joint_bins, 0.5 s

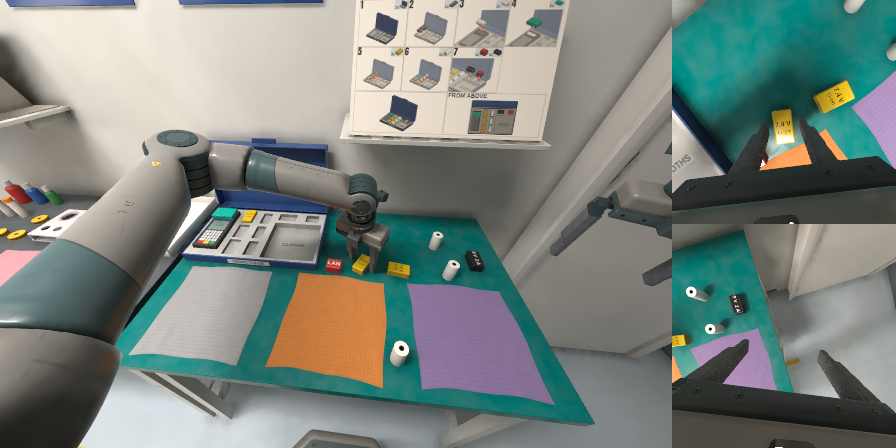R joints 107 78 -85 121 -86 103 -113, 479 -472 209, 15 -7 -99, -42 -91 0, 128. L joints 96 16 -105 103 84 -70 61, 589 -24 30, 15 -9 -98, -47 -88 0, 56. Torso joints 594. Base. Head 6 40. Camera 140 7 549, 76 8 -65, 11 -99 0

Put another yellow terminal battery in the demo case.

128 128 128 128 128 128 128 255 126 128 127 128 126 129 128 112 128 128 128 128 128 128
